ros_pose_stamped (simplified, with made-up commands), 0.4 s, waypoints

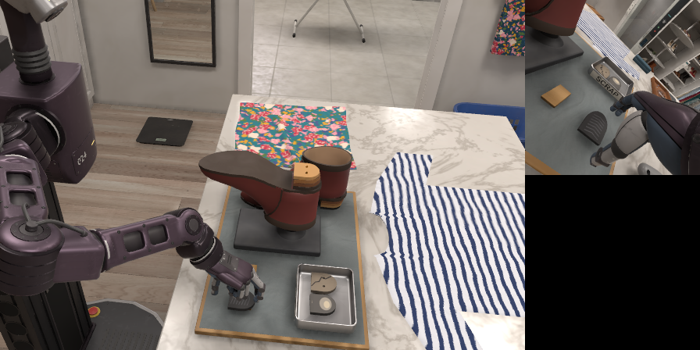R 495 -236 962, 0 0 -100, 100 1 0, 71, tips 13 -2 105, 20 81 106, 5 81 106, -8 34 55, -18 32 49. Base. Camera 585 -879 1752, -6 79 -61, 99 11 4
pose: {position: {x: 0.4951, y: -0.2359, z: 0.9615}, orientation: {x: 0.703, y: 0.711, z: 0.001, w: 0.001}}
gripper: {position: 0.0709}
thumb: {thumb_x: 0.0126, thumb_y: -0.0025, thumb_z: 0.1048}
index: {index_x: 0.0198, index_y: 0.0812, index_z: 0.1056}
middle: {middle_x: 0.0054, middle_y: 0.0808, middle_z: 0.1056}
ring: {ring_x: -0.0079, ring_y: 0.0340, ring_z: 0.0552}
little: {little_x: -0.0177, little_y: 0.0323, little_z: 0.0495}
base: {forward: 0.0000, left: 0.0000, turn_left: 0.000}

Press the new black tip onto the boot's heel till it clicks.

pose: {position: {x: 0.5028, y: -0.2261, z: 0.9516}, orientation: {x: 0.703, y: 0.711, z: 0.001, w: 0.001}}
index: {index_x: 0.0202, index_y: 0.0817, index_z: 0.1054}
middle: {middle_x: 0.0054, middle_y: 0.0815, middle_z: 0.1056}
ring: {ring_x: -0.0080, ring_y: 0.0340, ring_z: 0.0553}
little: {little_x: -0.0176, little_y: 0.0325, little_z: 0.0492}
